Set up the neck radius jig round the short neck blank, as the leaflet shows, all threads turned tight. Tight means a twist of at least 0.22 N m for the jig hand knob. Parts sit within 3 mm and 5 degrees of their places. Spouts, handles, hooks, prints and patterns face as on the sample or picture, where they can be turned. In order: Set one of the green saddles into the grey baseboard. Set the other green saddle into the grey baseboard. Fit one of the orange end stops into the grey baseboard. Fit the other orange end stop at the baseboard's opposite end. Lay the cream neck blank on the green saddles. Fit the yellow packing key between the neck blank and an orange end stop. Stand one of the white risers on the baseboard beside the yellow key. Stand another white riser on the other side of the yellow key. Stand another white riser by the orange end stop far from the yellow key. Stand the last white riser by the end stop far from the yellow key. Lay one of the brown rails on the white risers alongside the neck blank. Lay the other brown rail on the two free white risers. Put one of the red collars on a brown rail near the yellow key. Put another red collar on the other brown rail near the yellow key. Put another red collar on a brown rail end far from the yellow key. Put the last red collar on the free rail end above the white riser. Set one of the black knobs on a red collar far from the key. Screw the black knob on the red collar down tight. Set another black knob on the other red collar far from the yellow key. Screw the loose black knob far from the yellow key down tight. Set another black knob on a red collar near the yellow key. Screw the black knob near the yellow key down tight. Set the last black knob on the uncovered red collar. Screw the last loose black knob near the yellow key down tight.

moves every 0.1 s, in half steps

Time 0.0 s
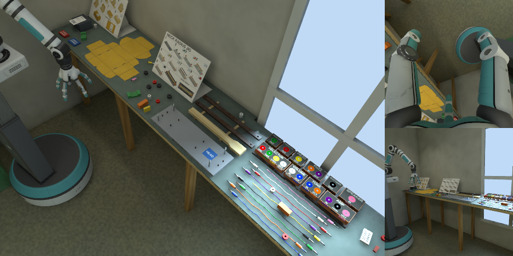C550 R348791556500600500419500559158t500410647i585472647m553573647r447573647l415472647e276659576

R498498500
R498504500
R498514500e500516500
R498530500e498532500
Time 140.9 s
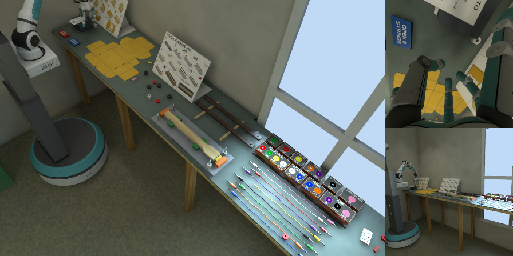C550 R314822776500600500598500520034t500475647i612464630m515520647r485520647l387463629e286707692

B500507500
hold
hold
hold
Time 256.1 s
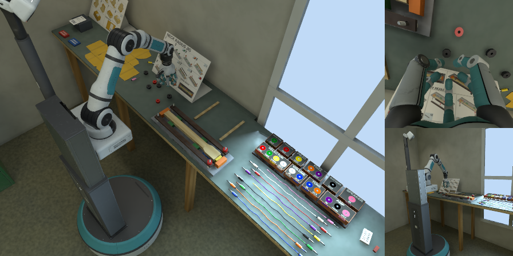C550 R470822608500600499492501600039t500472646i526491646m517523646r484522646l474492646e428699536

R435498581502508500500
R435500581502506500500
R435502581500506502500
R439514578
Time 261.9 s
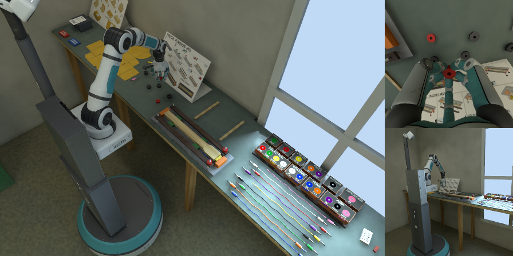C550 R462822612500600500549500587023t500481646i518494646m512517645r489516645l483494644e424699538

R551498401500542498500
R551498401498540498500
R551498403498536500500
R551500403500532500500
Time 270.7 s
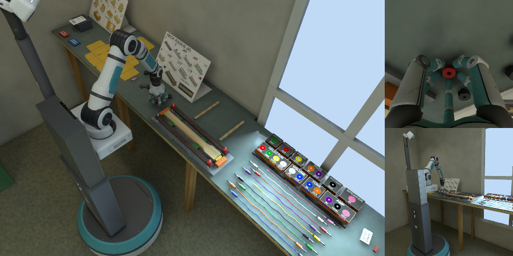C550 R456853595500600500581500559035t500475647i525492646m515521647r485521647l475492646e428706544

Rt500505500i496501500m497496500r503496500l504501500
Rt500504500i496501500m497497500r503496500l504501500
Rt500501500i499500500m499499500r501499500l501500500
Rt500506497i491503496m494492496r506493496l509503496
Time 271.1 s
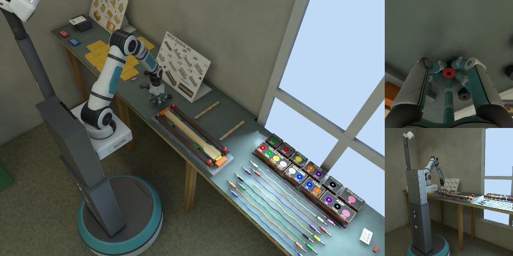C550 R456853595500600500581500559027t500479647i521493646m513518647r487517647l478493646e428706544

Rt500511494i485505492m490486491r510487491l515505492
Rt500511494i485505492m490486491l515505492
Rt500512494i486505492m490486490r509487492l514505492
R500496498t500512494i485505492m490485490
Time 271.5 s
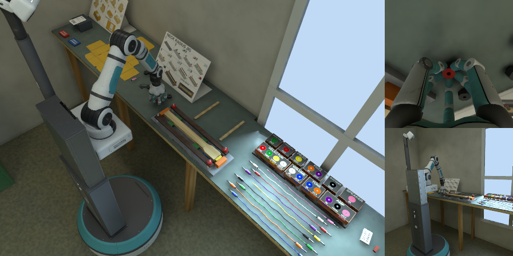C550 R456853595500600500581500559021t500481645i518494645m511516645r490515645l482494644e428706544

R502480498r509487492l514505492
R502460498
R499436496i486504492m491486491
R500416490r508488492l513505493
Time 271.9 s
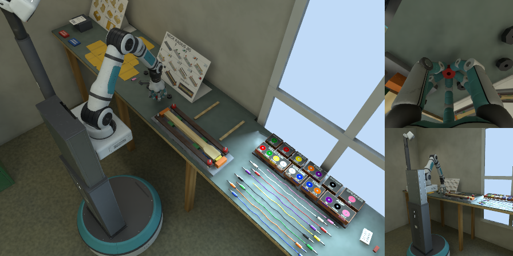C550 R456845594500600500581500559021t500481645i518494645m511516645r490515645l482494644e426701539

R502408477
R503410461t500511495i487504493m492487492r507489493l512505494
R507426438t500510495
R510446419i488504493l511505494
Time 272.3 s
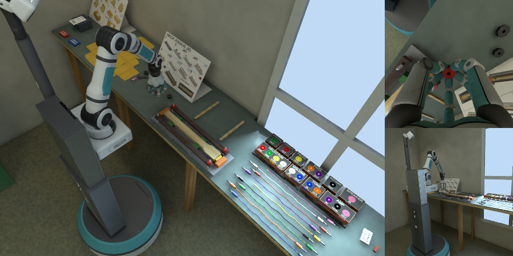C550 R457825584500600500581500559021t500481646i518494645m511515645r490515645l482494645e420690525

R511468406i489503494m493488493r506490494
R510486401t500509496r506491495l510504495
R510498399i490503495m494489494l509504495
R511504403t500508496r505491495
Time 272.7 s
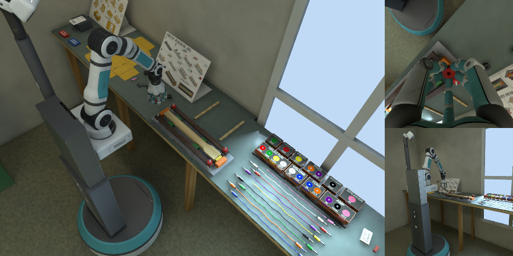C550 R459822565500600500581500559022t500481646i518494645m511516646r490515645l482494645e417683511

R509510417i491503495m494490494r505492495
R507516436t500507497i492502496m495491495r504493496l508503496
R503520463l507503496
R501520486m495492496
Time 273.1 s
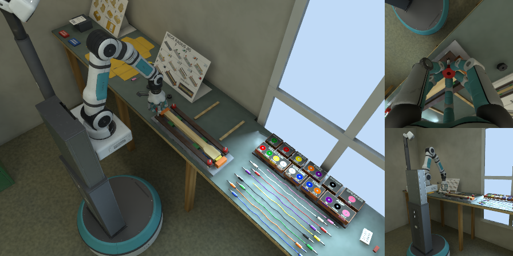C550 R460826551500600500581500559022t500480646i518494645m511516646r489515645l482494645e417682507

R499518496t500506497i493502497m496492496r503494497l506503497
R500516500i494502497m496493496
R500508498r503495497l505503497
Rt500505497r502495497
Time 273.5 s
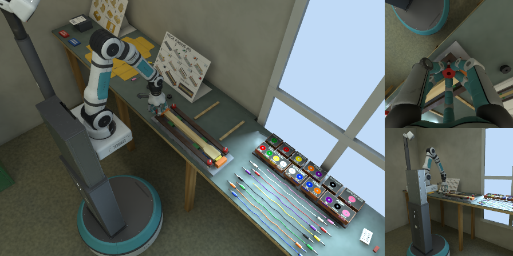C550 R460829551500600500581500559022t500480646i518494645m511516646r489515645l482494645e419683509

R500498498m497494497l504502498
Rl505502498
Rt500507496i492502496m495492495r504493496l507503496
Rt500509496i490503495m494490494r506492495l510504495
Rm493489494r506491495
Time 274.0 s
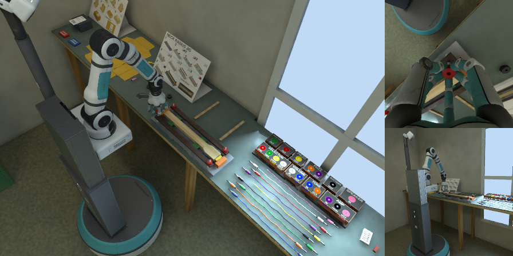C550 R460829551500600500581500559022t500480645i518494645m511516646r489515645l482494645e419683509

Rt500510495i488503494m493488493r506490494l511504494
hold
Rt500509496i489503494m494489494r505491495l510504495
Rt500508496i490503495m494490494r505492495l509504495
R500504498i491502495r505492496l508504496
R500510498m495490495r504493496
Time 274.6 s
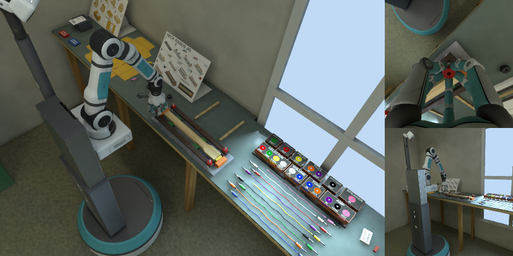C550 R460829551500600500581500559022t500481646i518494645m511516646r489515645l482494645e419683509

R500512498t500507496m495491495
R500512498i492502496l507503496
R499512496
R500510498i491502496m495490495l508503496
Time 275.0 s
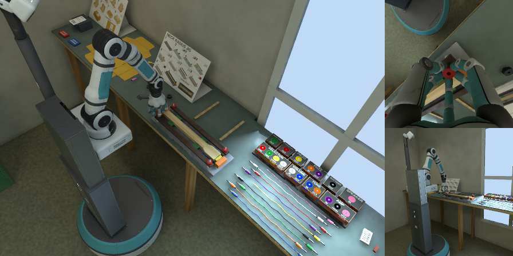C550 R460832551500600500581500559022t500480645i518494645m511516646r489515645l482494645e421684511

Rt500509496i490503495m494489494r505491495l510504495
R500500498i489503494
hold
hold
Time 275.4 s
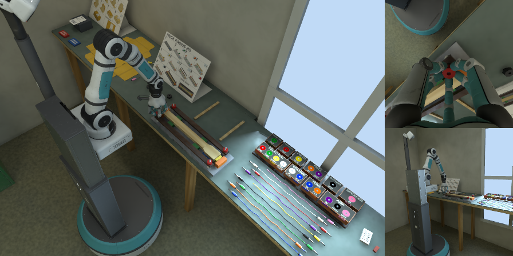C550 R460833551500600500581500559022t500481646i518494645m511516646r489515645l482494645e422685512

Rt500508496i490503495m494490494l509504495
R499502496i491502495m495491495r504493496l508503496
R499514496t500507496l507503496
R500528498i492502496
R502528498
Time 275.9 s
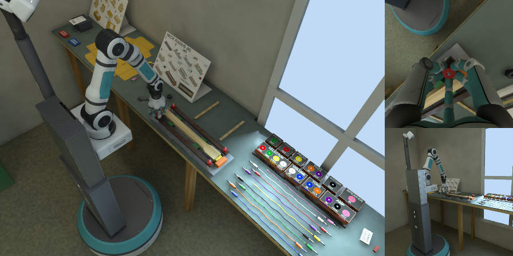C550 R460837551500600500581500559022t500480646i518494645m511516646r489515645l482494645e424686514

R500522498t500508496i491502495l508504495
R500512498t500509496i489503495m494489494r505491496l510504495
Ri489503494m493488493r505491495l510504494
Rt500510495i488503494r506490494l511504494
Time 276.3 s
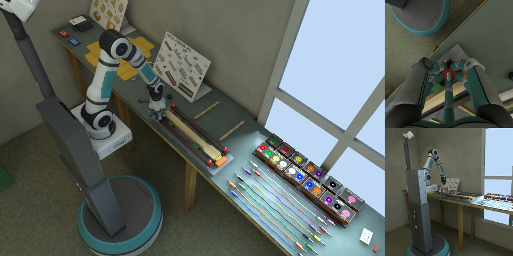C550 R460840551500600500581500559022t500481646i518494645m511516646r489515645l482494645e426688516

hold
Rt500509496i489503495m494489494r505491495l510504495
Rr505492495l509504495
Rt500507497i492502496m495492496r504494497l507503497
Rt500502499i497501499m498497499r501498499l502501499
Rt500499500i501500500m500501500r499500500l499500500
hold
Rt500499500m501501500r500501500
